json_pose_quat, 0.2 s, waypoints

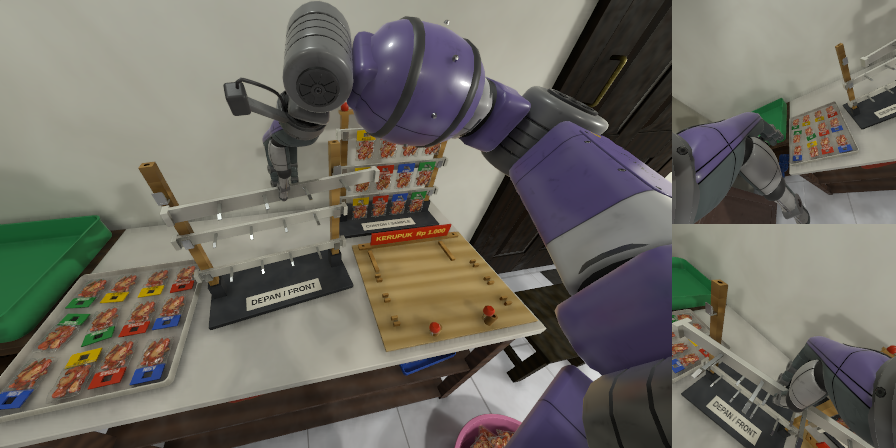R 521 -148 1063, 1 12 -99, 100 -9 0, 3, tips 15 35 125, 22 53 126, 4 53 124, -13 50 122. L 356 343 1140, 0 0 -100, -100 0 0, 96, tips 15 12 123, 21 -106 124, 4 -106 125, -13 -107 122. Base. Head -32 40. Camera 172 -45 1275, 65 -41 -64, -53 -85 0
{"right": {"position": [0.521, -0.148, 1.063], "rotation": [0.043, -0.737, -0.673, -0.044], "gripper": 0.003, "thumb": [0.015, 0.035, 0.125], "index": [0.022, 0.053, 0.126], "middle": [0.004, 0.053, 0.124], "ring": [-0.013, 0.050, 0.122]}, "left": {"position": [0.356, 0.343, 1.140], "rotation": [0.000, 0.707, -0.707, -0.001], "gripper": 0.096, "thumb": [0.015, 0.012, 0.123], "index": [0.021, -0.106, 0.124], "middle": [0.004, -0.106, 0.125], "ring": [-0.013, -0.107, 0.122]}, "base": [0.000, 0.000, 0.000], "head": [-0.562, 0.699]}

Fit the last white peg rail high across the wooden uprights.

{"right": {"position": [0.546, -0.117, 1.090], "rotation": [0.043, -0.732, -0.678, -0.046], "gripper": 0.000, "thumb": [0.017, 0.056, 0.118], "index": [0.020, 0.043, 0.122], "middle": [0.004, 0.051, 0.124], "ring": [-0.012, 0.046, 0.120]}, "left": {"rotation": [0.001, 0.707, -0.708, 0.000]}}
